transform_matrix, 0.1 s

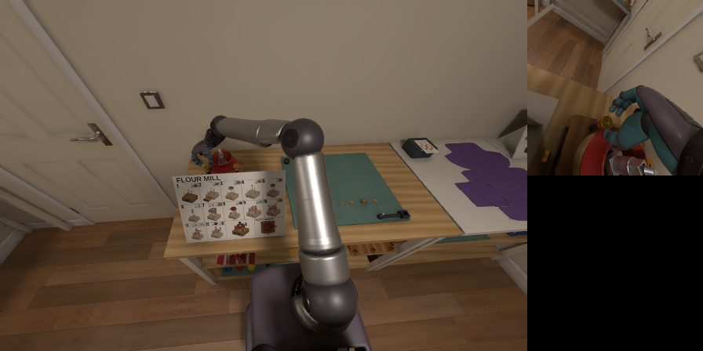R 605 371 178, 1 -1 -100, 29 96 0, 33, tips 15 23 125, 24 71 125, 6 71 125, -10 40 66, -21 39 59. Base. Camera 20 149 759, 65 -5 -76, -8 -100 0
matrix: -0.958 0.287 0.007 0.605 0.287 0.958 -0.006 0.371 -0.008 -0.004 -1.000 0.178; gripper: 0.033; thumb: 0.015 0.023 0.125; index: 0.024 0.071 0.125; middle: 0.006 0.071 0.125; ring: -0.010 0.040 0.066; little: -0.021 0.039 0.059
base: 0.000 0.000 0.000

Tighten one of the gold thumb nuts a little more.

matrix: -0.958 0.287 -0.002 0.604 0.287 0.958 0.002 0.371 0.002 0.001 -1.000 0.164; gripper: 0.032; ring: -0.010 0.040 0.065
